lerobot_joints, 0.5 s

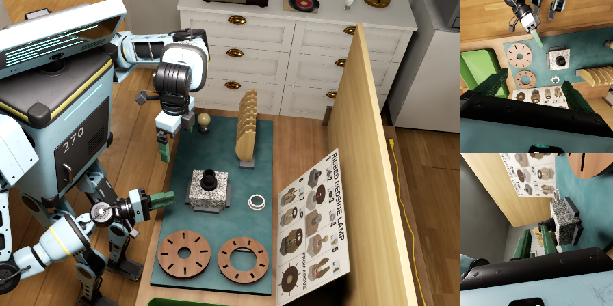R joints 23 35 -57 124 -40 -22 -22, 389 -8 133, 72 69 1, 0 1 -100, 22. L joints 122 4 -75 74 -75 111 -104, 432 -22 418, 0 0 -100, 0 100 0, 110. Torso joints 498. Base. Camera 860 -719 1282, -25 62 -74, 91 42 5
{"right_j1.pos": 23.3, "right_j2.pos": 35.2, "right_j3.pos": -56.8, "right_j4.pos": 124.2, "right_j5.pos": -40.4, "right_j6.pos": -21.6, "right_j7.pos": -22.3, "right_grip.pos": 20, "left_j1.pos": 121.9, "left_j2.pos": 4.0, "left_j3.pos": -74.7, "left_j4.pos": 74.0, "left_j5.pos": -74.6, "left_j6.pos": 110.9, "left_j7.pos": -104.5, "left_grip.pos": 100, "t1.pos": 498.4, "forward.pos": 0.0, "left.pos": 0.0, "turn_left.pos": 0.0}

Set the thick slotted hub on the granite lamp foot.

{"right_j1.pos": -3.3, "right_j2.pos": 30.2, "right_j3.pos": -32.5, "right_j4.pos": 123.0, "right_j5.pos": -65.9, "right_j6.pos": -14.7, "right_j7.pos": -9.0, "right_grip.pos": 20, "left_j1.pos": 122.0, "left_j2.pos": 3.9, "left_j3.pos": -74.7, "left_j4.pos": 73.9, "left_j5.pos": -74.6, "left_j6.pos": 111.0, "left_j7.pos": -104.5, "left_grip.pos": 100, "t1.pos": 498.1, "forward.pos": 0.1, "left.pos": 0.1, "turn_left.pos": 0.0}
